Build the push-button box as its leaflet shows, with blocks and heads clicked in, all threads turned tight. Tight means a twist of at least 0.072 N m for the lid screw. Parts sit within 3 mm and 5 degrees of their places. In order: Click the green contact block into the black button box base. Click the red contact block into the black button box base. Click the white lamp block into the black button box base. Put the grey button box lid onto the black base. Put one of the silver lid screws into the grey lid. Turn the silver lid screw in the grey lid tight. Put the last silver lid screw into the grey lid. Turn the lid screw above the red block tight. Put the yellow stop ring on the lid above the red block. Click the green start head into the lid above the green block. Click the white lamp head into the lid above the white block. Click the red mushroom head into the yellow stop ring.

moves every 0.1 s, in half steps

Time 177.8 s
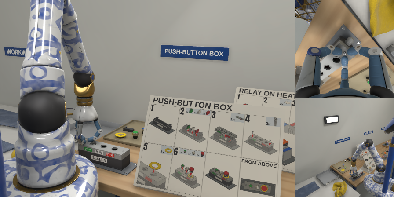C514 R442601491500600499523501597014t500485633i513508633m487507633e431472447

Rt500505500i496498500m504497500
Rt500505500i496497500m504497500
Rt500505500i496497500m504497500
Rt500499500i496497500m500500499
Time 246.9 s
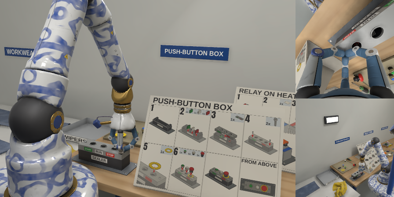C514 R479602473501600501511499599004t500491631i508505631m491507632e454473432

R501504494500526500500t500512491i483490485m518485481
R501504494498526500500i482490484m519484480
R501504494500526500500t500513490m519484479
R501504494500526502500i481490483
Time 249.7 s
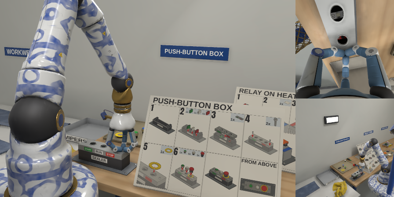C514 R480602473501600501592499539004t500492631i510504632m493507632e447474436

R499506492498528502500
R499506492498528502500
R499506492500528500500m523478466
R499506492500528500500
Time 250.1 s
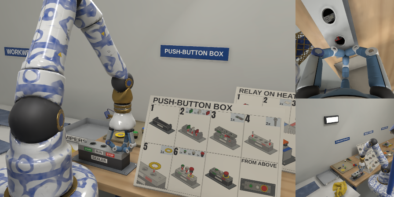C514 R480602473501600501598499522004t500492631i510504632m493507632e445474436

R499506492498530500500i470490470
R499506492498530500500
R499506492500528500500
R499506492500528500500
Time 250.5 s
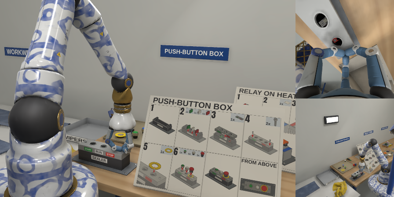C514 R480602473501600501600499503004t500491632i510503632m493507632e444475437

R499506492500522500500
R499506492498516500500
R500500500500500500500i469491470m523477466
hold
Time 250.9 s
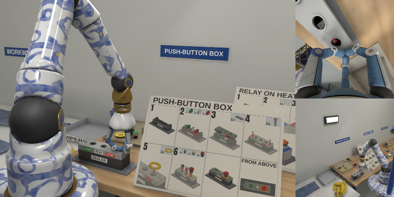C514 R480601473501600501600499499004t500491632i510503632m493507632e443475437

R500500498
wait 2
Rt500517485i472493474m521479470
Rt500508494i487496491m511490490
Rt500499500i499500500m501500500
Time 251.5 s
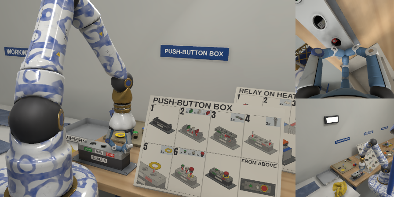C514 R480601473501600501600499499004t500491632i510503632m493507632e444475437

Ri501501500m499501500
Rt500498500i502501500m498501500
Rt500497500i502502500m497501500
R500500500500500500500t500495500i504503500m495502500
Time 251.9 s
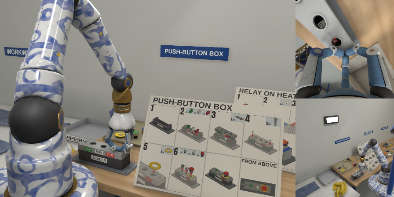C514 R479601473501600501600499499007t500489632i511504632m491508632e443475437

Rt500495500i504504500m495501500
Ri503503500
Rt500498501i501502501
R502498500
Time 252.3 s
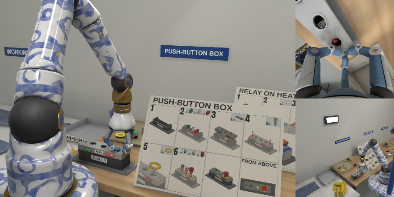C514 R479601473501600501600499499016t500484632i515508632m487509632e443475437

R502478500
R500452502m499500501
R500430516506498497500
R502418532513496494500
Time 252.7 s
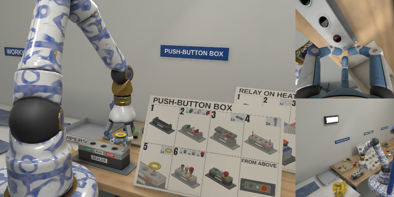C514 R480593474502600503600498500017t500484633i515508633m486509633e442471431

R505424552521494489500
R505438568527492487500
R506452578528490486500
R506460580530488486500
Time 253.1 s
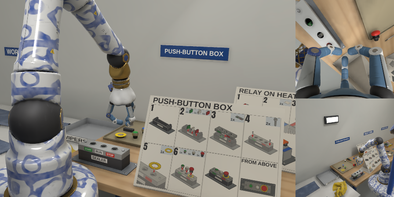C514 R481579488509598520599490504017t500484633i515508633m486509633e441467422

R506462580532490486500
R506460580532490486500
R506460578532490484500
R506462580532488484500
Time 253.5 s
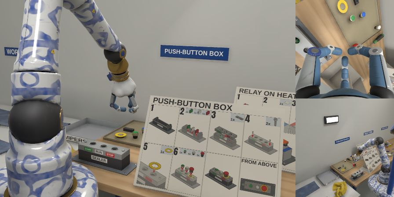C514 R482571505517589542597478508017t500484633i515508633m486509633e441467421

R506462578532488486500
R508464578532490486500
R506468566529492488500
R504476550523494491500
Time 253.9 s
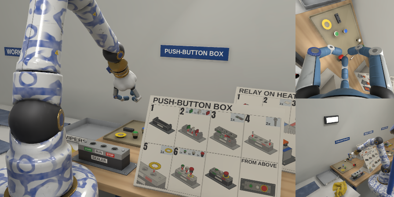C514 R484563521521576561594467509017t500484633i515508633m486509633e444468423

R502484530513496494500
R500492512506498497500
hold
hold
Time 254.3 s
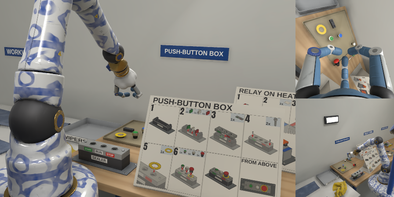C514 R484561526522572566593464509017t500484633i515508633m486509633e447468423

hold
hold
hold
R502500498
hold
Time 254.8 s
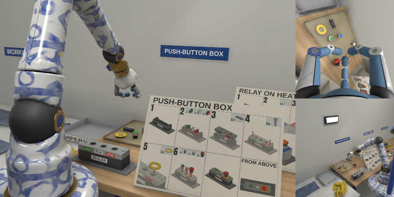C514 R484561525522572566593464509017t500484633i515508633m486509633e447468423

hold
R498500500
hold
Rt500498501i501501501m499500501
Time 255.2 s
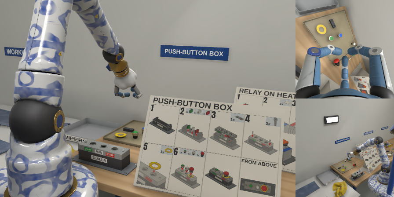C514 R484561525522572566593464509017t500484633i515508633m486509633e447468423

Rt500487509i510506509m489506509
Rt500468515i530518516m469517516
Rt500448514i544526514m455526514
Rt500450505i542525505m457525505
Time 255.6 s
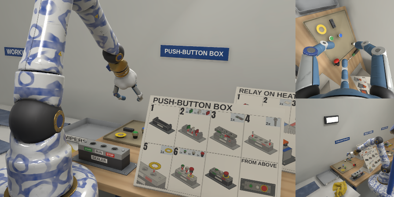C514 R484561525522572566593464509079t500453649i541524649m459524649e447468423

Rt500465498i530517498m470517498
hold
hold
Ri502501499
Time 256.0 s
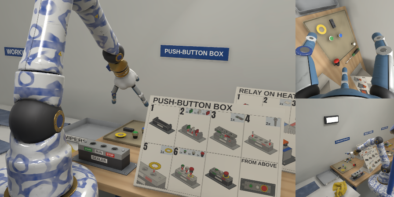C514 R484561525522572566593464509142t500418647i570541647m430540647e447468423

R498506502496498501500t500509500i497498499m503498499
R493518511488496503500t500513500i492495499m508496499
R487532522478494505500t500512499i491495499m509495499
R480542531470492506500t500508499i490495499m509495499
